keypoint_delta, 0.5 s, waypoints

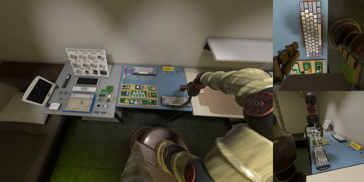R 393 715 298, 0 100 0, -6 0 -100, 114. Base. Camera 916, 0 89 45, 100 0 0

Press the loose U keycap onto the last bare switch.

R500501501501500517497499481 B500500500
